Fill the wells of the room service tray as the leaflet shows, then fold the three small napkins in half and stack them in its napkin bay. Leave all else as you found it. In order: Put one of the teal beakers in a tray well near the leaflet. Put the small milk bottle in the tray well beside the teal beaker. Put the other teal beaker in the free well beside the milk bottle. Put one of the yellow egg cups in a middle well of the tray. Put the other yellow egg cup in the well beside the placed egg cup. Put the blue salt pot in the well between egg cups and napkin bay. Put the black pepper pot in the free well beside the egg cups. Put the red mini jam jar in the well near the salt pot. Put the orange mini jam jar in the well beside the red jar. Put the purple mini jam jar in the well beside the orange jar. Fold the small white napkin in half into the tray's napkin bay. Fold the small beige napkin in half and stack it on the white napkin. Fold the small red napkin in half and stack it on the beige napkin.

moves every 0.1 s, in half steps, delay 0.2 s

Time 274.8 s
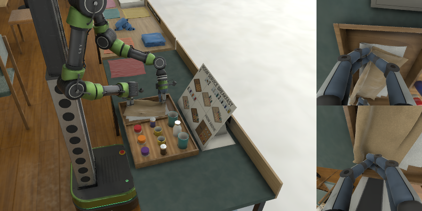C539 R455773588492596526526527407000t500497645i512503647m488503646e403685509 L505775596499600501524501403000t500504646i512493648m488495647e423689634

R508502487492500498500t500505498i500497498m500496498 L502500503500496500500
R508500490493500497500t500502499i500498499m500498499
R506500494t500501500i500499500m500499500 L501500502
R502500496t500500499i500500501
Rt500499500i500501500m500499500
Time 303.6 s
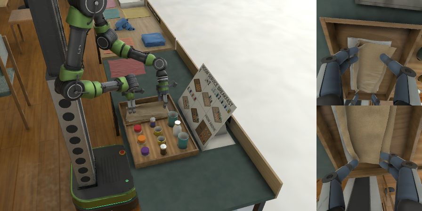C539 R458772575500600498525498403050t500465645i512533647m488533647e402683506 L505772588499600501526501403050t500534645i512467646m488467646e424689632

R496510505 L497512509
R496510505 L497512509
R496512505 L496512508
R496512505 L496512508
R497512507 L494512506
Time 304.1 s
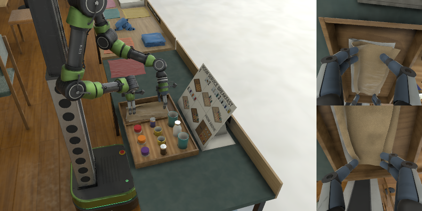C539 R457774576500600498525498403050t500465645i512533647m488533647e403684506 L505774589499600501526501403050t500534645i512467646m488467646e424689632

R496512508 L494512506
R496512508 L496510505
R497510507 L499510506
R498508504
R497506502 L499504503
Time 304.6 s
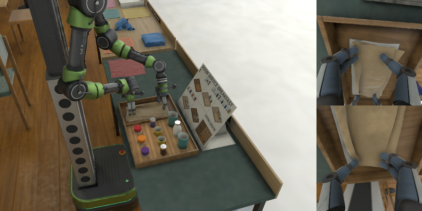C539 R457777577500600498525498403050t500465645i512533647m488533647e405685506 L504777591499600501526501403050t500534645i512467646m488467646e424689632

hold
hold
hold
R498494501t500501501 L497494499
R498490501 L497490502
R498482501 L497482502
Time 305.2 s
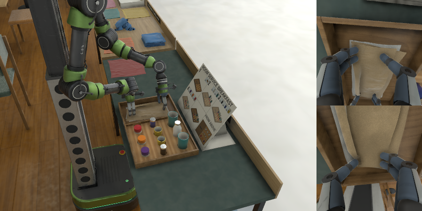C539 R457778577500600499525499403050t500465645i512533647m488533647e406685507 L504778591499600501526501403050t500534645i512467646m488467646e424689632

R498478501 L497478502
R497474502 L497474502
R497472502 L497472502
R496470505 L498468504
R497464509 L497464507
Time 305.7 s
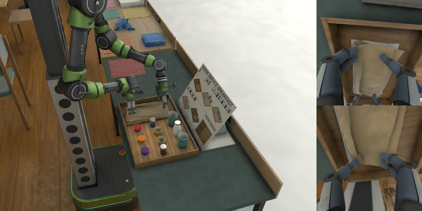C539 R457774577500600498525498403049t500466646i512533647m488533647e405684505 L504774591499600501525501403050t500534645i512467646m488467646e422689633

R494456516 L495456511
R491448523 L494448516
R490440528 L491438523
R489434534 L491434526
R489434534 L491434526
